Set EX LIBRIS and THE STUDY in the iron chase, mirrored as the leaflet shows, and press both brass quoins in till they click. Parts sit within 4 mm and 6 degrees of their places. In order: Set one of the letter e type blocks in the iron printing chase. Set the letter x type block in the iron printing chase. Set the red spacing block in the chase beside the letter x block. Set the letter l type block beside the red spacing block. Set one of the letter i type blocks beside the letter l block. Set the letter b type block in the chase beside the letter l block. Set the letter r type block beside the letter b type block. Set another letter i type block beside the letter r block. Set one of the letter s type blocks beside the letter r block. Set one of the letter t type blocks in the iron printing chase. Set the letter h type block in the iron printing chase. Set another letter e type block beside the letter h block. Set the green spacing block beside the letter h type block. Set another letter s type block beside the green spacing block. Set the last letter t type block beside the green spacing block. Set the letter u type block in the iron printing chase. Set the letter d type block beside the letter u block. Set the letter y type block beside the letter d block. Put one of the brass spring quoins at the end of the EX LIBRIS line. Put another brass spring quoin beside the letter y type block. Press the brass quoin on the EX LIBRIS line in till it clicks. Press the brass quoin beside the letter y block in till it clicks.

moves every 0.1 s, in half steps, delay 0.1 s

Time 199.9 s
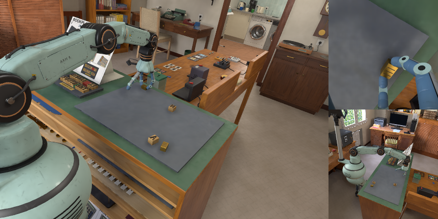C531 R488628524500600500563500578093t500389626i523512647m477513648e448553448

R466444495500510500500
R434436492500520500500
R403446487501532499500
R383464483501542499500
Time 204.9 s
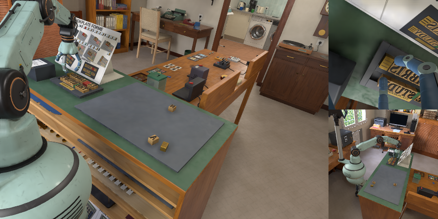C531 R387621533498600498581500441101t500389626i528516647m473516647e395535451

R587486414499494499500
R592496410499494499500
R592498410499494499500
R593498409499494499500
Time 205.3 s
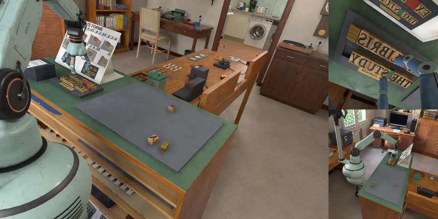C531 R405616516498600499583501444101t500389626i528516647m473516647e402514439

R593500409499492499500
R592500410499492499500
R592500410499492499500
R593500412499490499500
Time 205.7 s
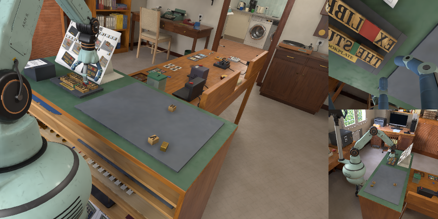C531 R426616495499600499586501449101t500389626i528516647m473516647e410502428

R593500412499490499500
R592500410499492499500
R592500410499492499500
R593500412499490499500
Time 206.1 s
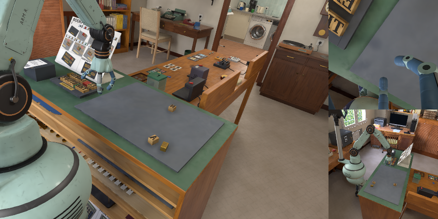C531 R446616476499600500589501455101t500389626i528516647m473516647e417495419

R593500412499490499500
R593500412499492499500
R594500411499492499500
R594500411499492499500
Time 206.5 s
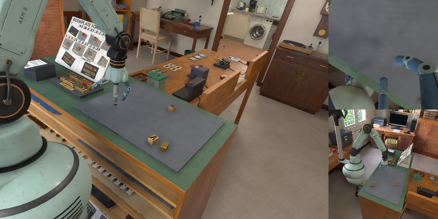C531 R463616458499600500592501460101t500389626i528516647m473516647e426491411

R593502412499492499500
R593502412499492499500
R596500412499492499500
R596500412499494499500
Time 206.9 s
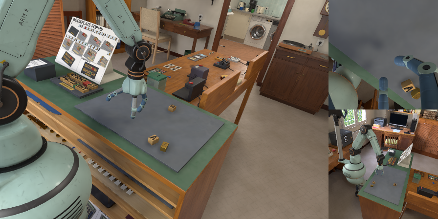C531 R486616436499600500594501467101t500389626i528516647m473516647e437491403

R593502412499494499500
R591504416
R585510421499496499500
R557520447
